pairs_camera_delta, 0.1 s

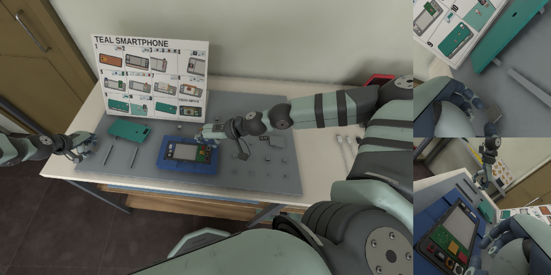R -5 23 645, -28 47 84, -94 -32 -13, 5, tips 14 27 91, 15 52 92, 6 36 62, -8 33 55. L -429 43 695, 0 54 84, -14 83 -54, 13, tips 14 -21 90, 14 -56 92, 5 -37 62, -8 -34 55. Base. Head -18 57. Camera 629, 0 -54 -84

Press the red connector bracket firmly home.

R: position x=+0 y=+0 z=+0 rotation rx=-0.1 ry=+0.1 rz=-0.1 grip=+1 thumb thumb_x=+0 thumb_y=+0 thumb_z=+0 index index_x=+0 index_y=+0 index_z=+0 middle middle_x=+0 middle_y=+0 middle_z=+0 ring ring_x=+0 ring_y=+0 ring_z=+0 | L: position x=+1 y=+0 z=+0 rotation rx=+0.1 ry=+0.0 rz=+0.1 grip=-1 thumb thumb_x=+0 thumb_y=+0 thumb_z=+0 index index_x=+0 index_y=-1 index_z=+0 middle middle_x=+0 middle_y=+0 middle_z=+0 ring ring_x=+0 ring_y=+0 ring_z=+0 | head pan=+0.2 tilt=+0.0
